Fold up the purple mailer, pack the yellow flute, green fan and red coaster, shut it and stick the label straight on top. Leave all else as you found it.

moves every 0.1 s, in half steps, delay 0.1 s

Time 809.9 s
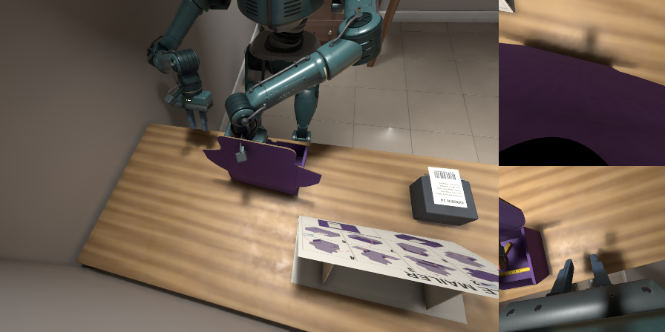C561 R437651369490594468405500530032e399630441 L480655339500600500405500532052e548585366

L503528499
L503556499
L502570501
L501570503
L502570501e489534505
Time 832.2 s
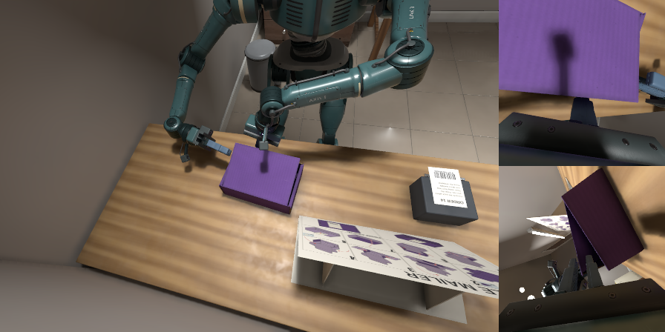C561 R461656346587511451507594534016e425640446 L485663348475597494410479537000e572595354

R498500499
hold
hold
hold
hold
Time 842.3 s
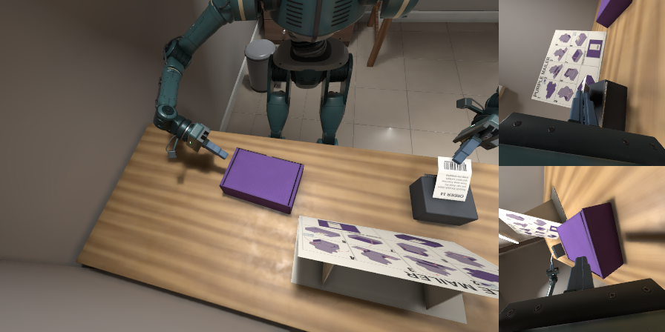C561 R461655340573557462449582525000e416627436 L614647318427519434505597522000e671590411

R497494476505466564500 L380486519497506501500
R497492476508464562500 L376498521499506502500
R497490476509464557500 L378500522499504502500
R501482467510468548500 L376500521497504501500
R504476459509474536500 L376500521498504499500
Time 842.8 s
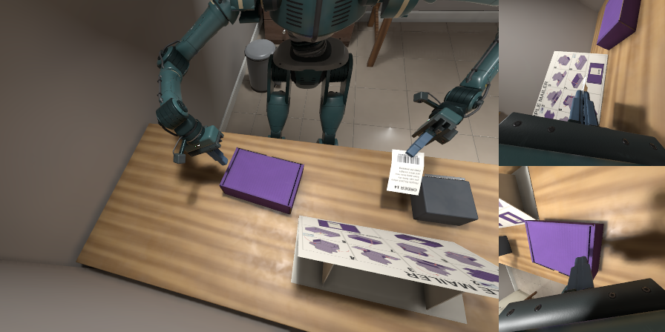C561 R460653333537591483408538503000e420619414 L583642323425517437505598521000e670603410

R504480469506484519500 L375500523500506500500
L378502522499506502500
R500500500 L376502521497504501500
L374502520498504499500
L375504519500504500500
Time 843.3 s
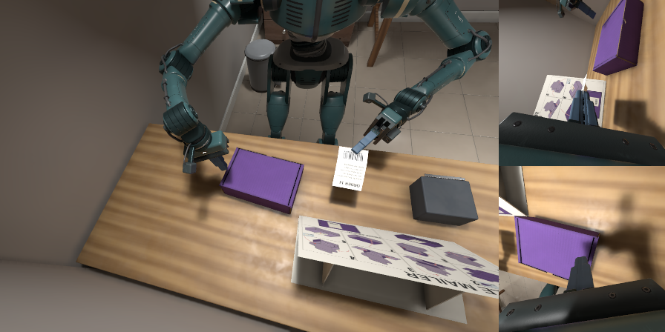C561 R460649327523597491403522492000e426615402 L549643329422516440506598519000e651639408

L377506517499504502500
L375506516499506502500e379564489
L376506514499506502500
L374508513497504501500
L376508514498504499500
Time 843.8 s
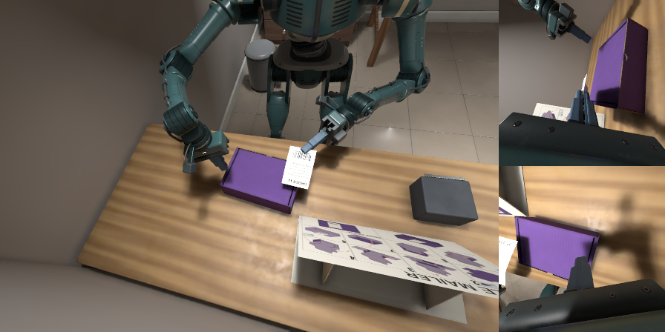C561 R460649327523597491403522493000e426615402 L515645333419515443506598517000e619659405

L375508516500504500500
L384508513
L428506509499502502500
L475502505
hold
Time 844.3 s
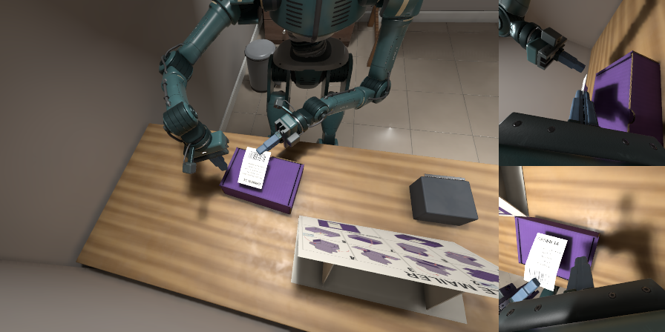C561 R460649327523597491403522493000e426615402 L485646336417514445506599516000e592662404

hold
hold
hold
L504500498
R501498503
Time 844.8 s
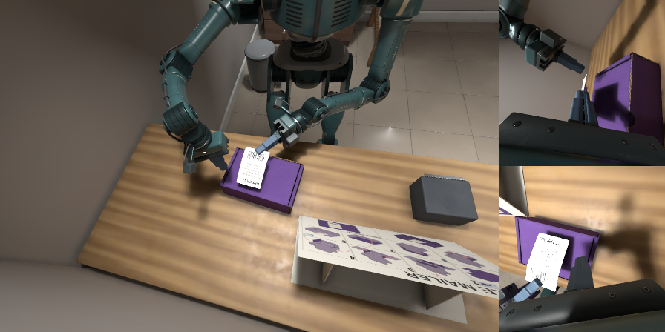C561 R460649327523597491403522493000e426615402 L485647336417514446506599516000e591662404

L501500498
R500500500
hold
hold
R541506482 L503520502
R583514465 L507538505
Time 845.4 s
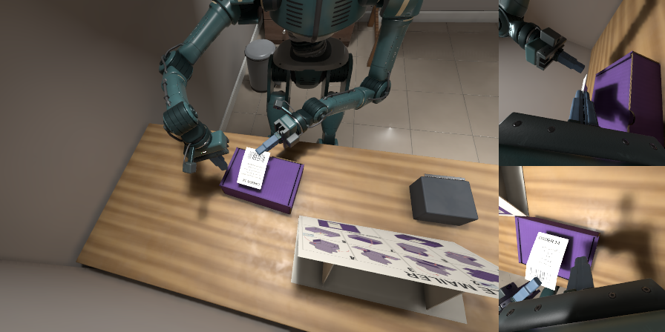C561 R461649327523597491403522493000e426615402 L486647336417514446506599516000e592662404

R602518458 L508540506e505506525
R592520462 L504530508e501506523
R558530477 L500524510e503504517
R520542492 L502522508e505504511
R500540500 L501512506e503502507
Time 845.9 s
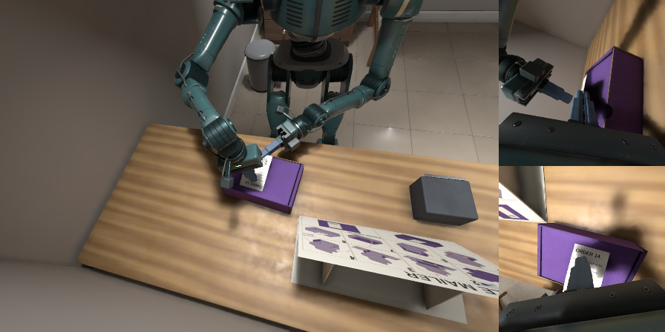C561 R482656319523597491403522492000e439618391 L487656338417514446506599516000e594664408

R497532501 Le501500503
R500524500
R500520500 L500500500501498498516
L500494500
L501488503500500500500
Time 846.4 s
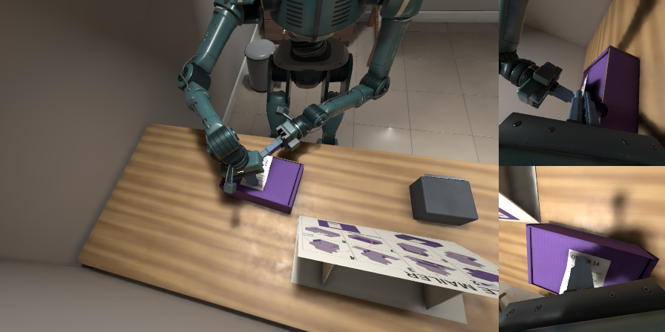C561 R482663319523597491403522492000e440621392 L487657338418515445507598516007e594664410

L505492511
L511498520
L518500527
L530498523
L555488501
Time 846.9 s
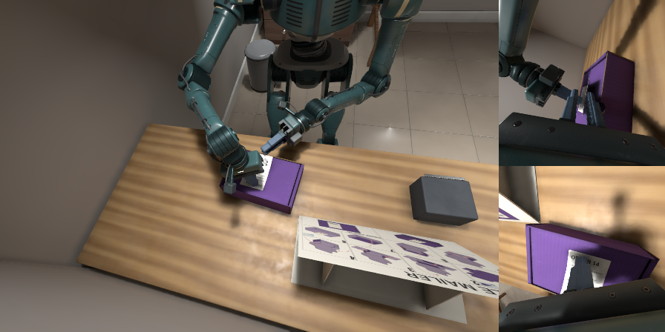C561 R482663319523597491403522492000e440621392 L490655343418515445507598516016e595665413

L575476479
R499492502 L586470467
R501480506 L587470465
R507474517 L586470467
R514480532 L581472471
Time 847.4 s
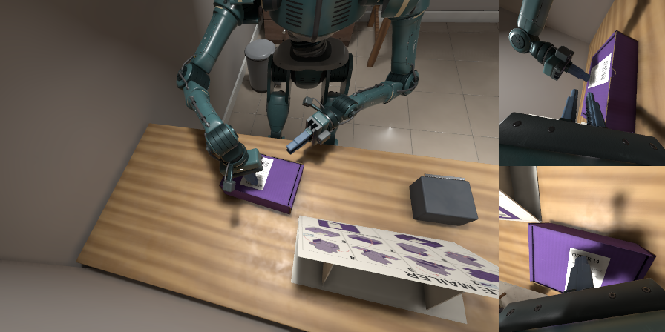C561 R482660320523597491403522492000e439621392 L511649337418515445507598516016e615661408

R515496537 L550482481
R512512535 L517492493
R507524522
R503526509
R502504504
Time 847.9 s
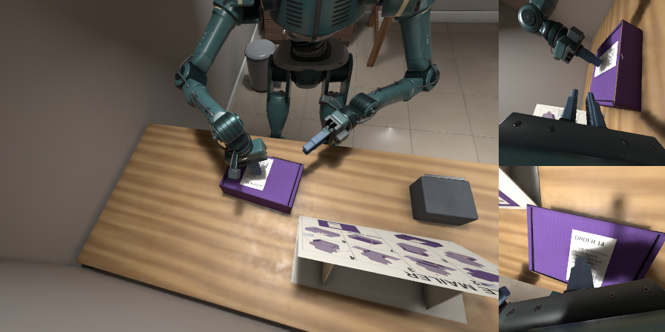C561 R485662328523597491403522492000e436623397 L520645334418514445507598516016e627655403

R503480507
R507472517
R513480531
R513498538502498501500
R512514535
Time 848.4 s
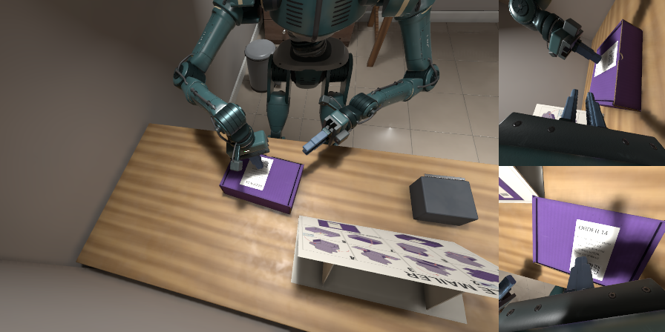C561 R487658333523597491403522492000e434623398 L520645334418514445507598516016e627655403

R510522521500500500500
R504520508
R501518503
R500514500
R500508500
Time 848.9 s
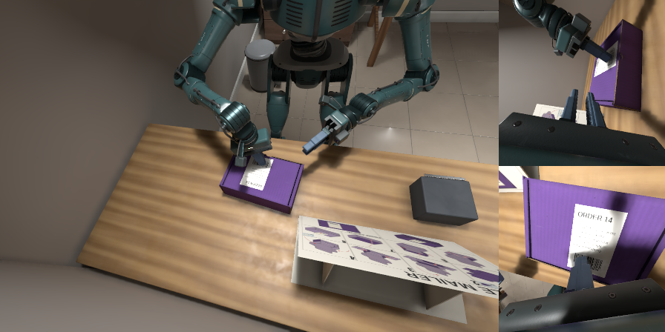C561 R489663337523597491403522492000e433626402 L520645334418514445507598516016e627655403

hold
hold
R488452504e486476495 L500502500500500500540
R470408511500500500540e473456496 L500500500500500500540
R437404525499500502540 L500500500500500500540
R409434540500500500540
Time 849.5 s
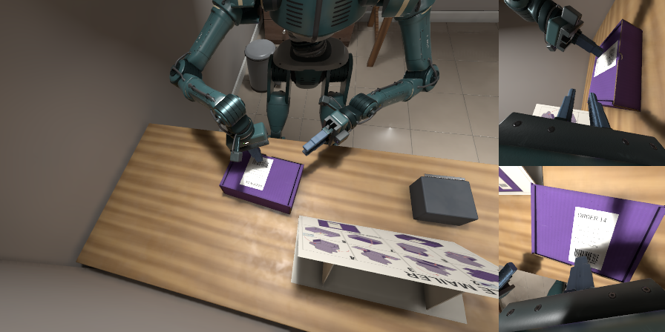C561 R486654337523597491403522492003e430622401 L520646334418514445507598516030e627655404

R392456544500500500540
R388466546502498501539
R386470545
R393474543500500500500
R433484527
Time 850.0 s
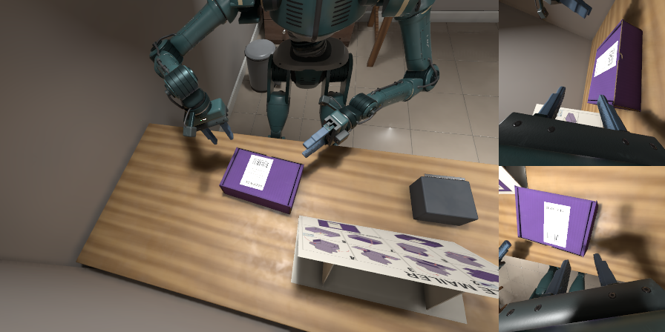C561 R458641349523597491403522492048e415613418 L520646334418514445506598516061e627655403

R479494510
hold
hold
hold
hold
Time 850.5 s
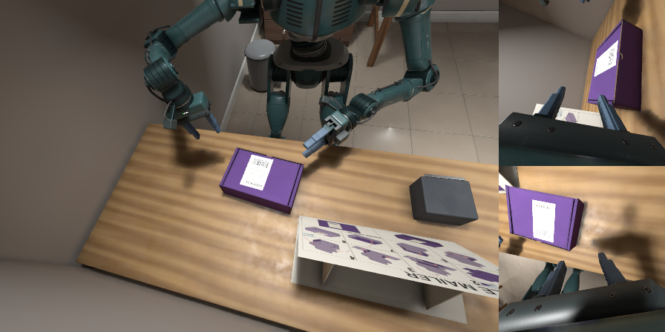C561 R449639352523597491403522492060e412610424 L520646334418514445507598516061e627655403

hold
L499500502
hold
hold
hold
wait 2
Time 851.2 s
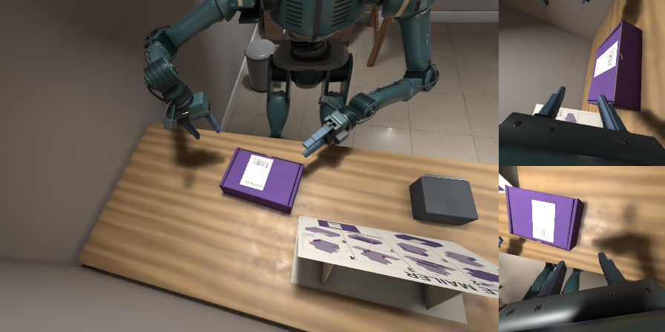C561 R449639352523597491403522492060e412610424 L520646334418514445507598516061e627655404

hold
hold
hold
hold
hold
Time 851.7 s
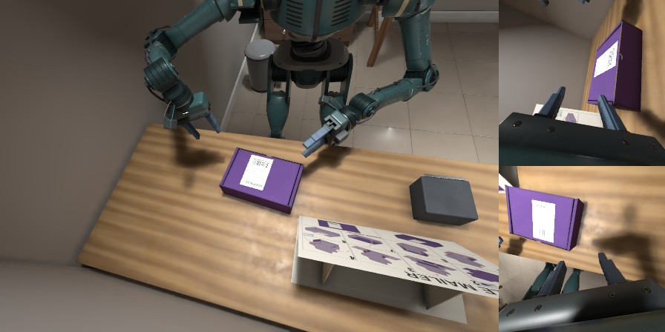C561 R449639352523597491403522492060e412610424 L520646334418514445507598516061e627655404

done
